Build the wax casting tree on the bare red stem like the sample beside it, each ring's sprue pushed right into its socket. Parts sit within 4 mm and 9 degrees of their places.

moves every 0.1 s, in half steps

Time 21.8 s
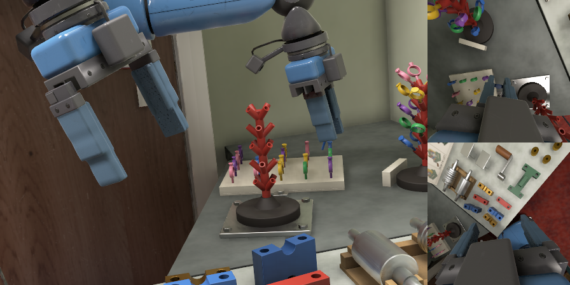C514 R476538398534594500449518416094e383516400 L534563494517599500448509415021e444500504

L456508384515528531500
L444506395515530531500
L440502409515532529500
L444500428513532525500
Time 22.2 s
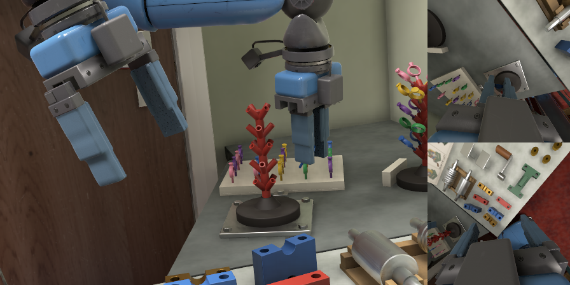C514 R476538398534594500449518416094e383516400 L522565472495599511428505431021e449494491

L452498450510528521500
L461502472507520514500
L470508490505514510500
L482510502
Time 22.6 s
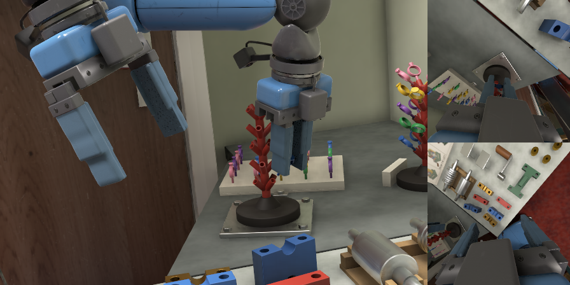C514 R476538398534594500449518416094e383516400 L514566467487597518418500442021e449492485

L490510508
L496508507500500500500
hold
L500498500
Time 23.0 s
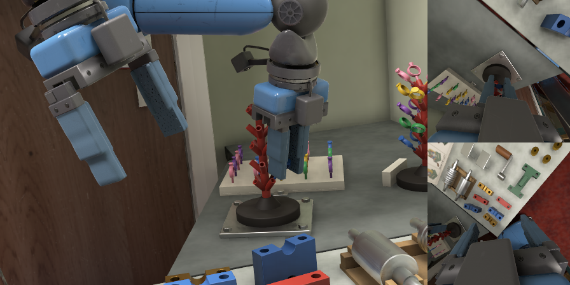C514 R476538398534594500449518416094e383516400 L513567468487597518418500442021e448493486

hold
hold
L498502503
L498506506
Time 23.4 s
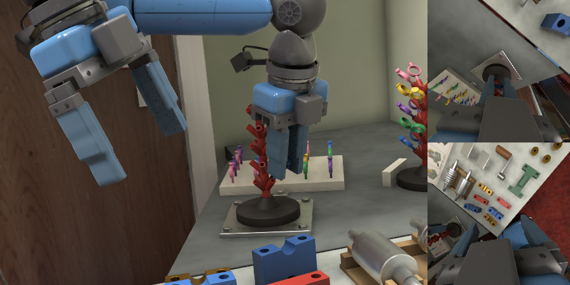C514 R476538398534594500449518416094e383516400 L513567469487597518418500442021e448494486

L497508508
L496508507
L494508506
L493510507
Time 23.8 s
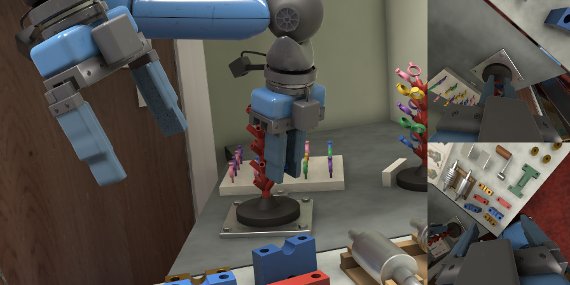C514 R476538398534594500449518416094e383516400 L512569470487597518418500442022e447495487

L493510507
L497508505
L499504502
hold
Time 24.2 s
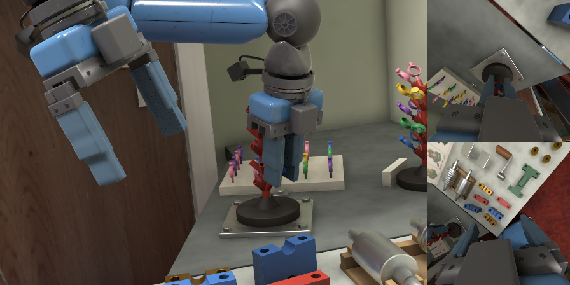C514 R476538398534594500449518416094e383516400 L512570471487597518418500442022e446495488

hold
L499502502500500500506
hold
hold
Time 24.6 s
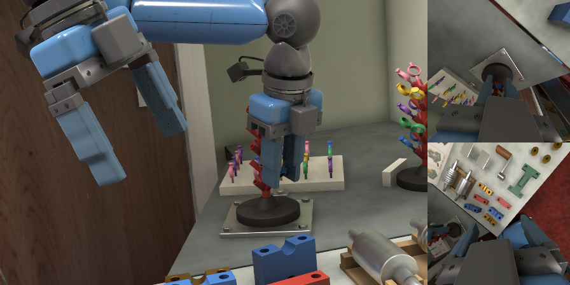C514 R476538398534594500449518416094e383516400 L511571471487597518418500442028e446495488

hold
L500498500
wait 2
L504490493
L510480485
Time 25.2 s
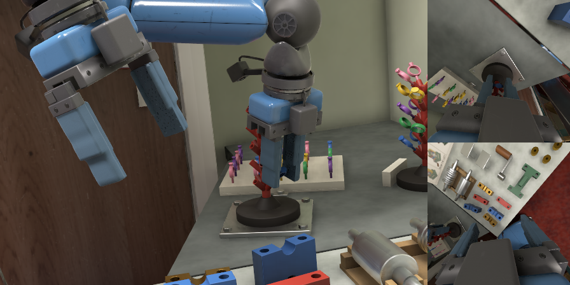C514 R476538398534594500449518416094e383516400 L512570471487597518418500442028e446495487

L518470483498496499500
L523464486497490498500
L530464505493484493500
L532470528489476488500
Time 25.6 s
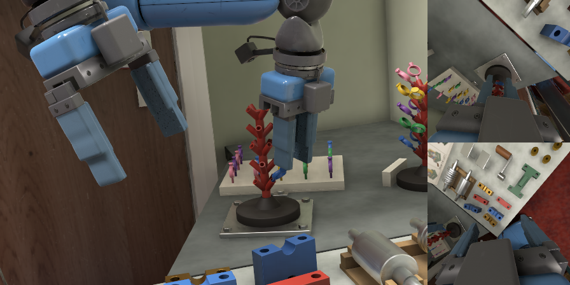C514 R476538398534594500449518416094e383516400 L517563468489598515423501437028e449493487

L535482561485470486500
L541492588486468484500
L541504605489470481500
L543512614490474479500
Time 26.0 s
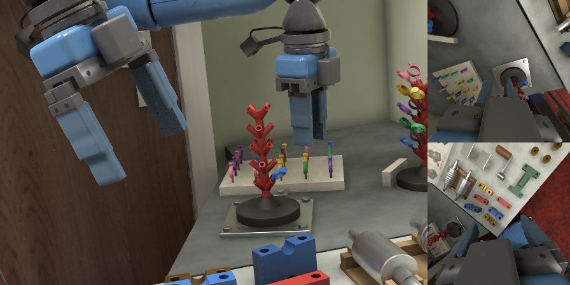C514 R476538398534594500449518416094e383516400 L526561486499600503440502420028e448496498

L541516617491478477500
L538518618494480477500
L535518618492478476500
L535518618490476475500
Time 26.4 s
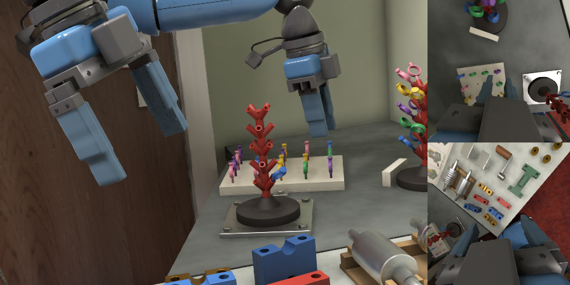C514 R476538398534594500449518416094e383516400 L535565512516599497455505411028e446499510

L534520610488472471500
L530520598486470470500
L520526575487472475500
L513534549489478481500
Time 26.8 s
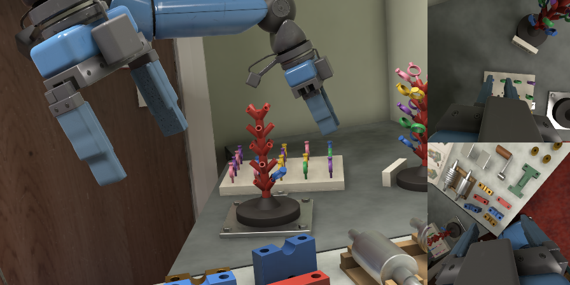C514 R476538399534594500449518416094e383516400 L541570534537593493476503403028e443499520

L507542526493486488500
L503546509497492493500
L501536503
L500524500
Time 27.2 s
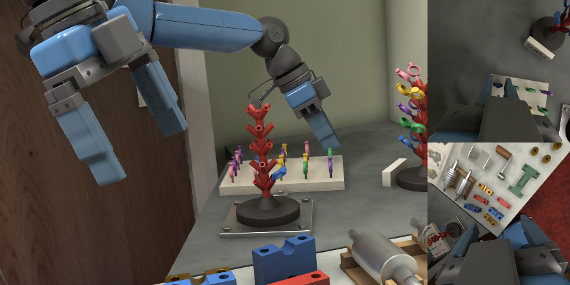C514 R476538398534594500449518416094e383516400 L542579537543590493483500401028e445498522

L500510500
hold
hold
hold
L498500499500500500493
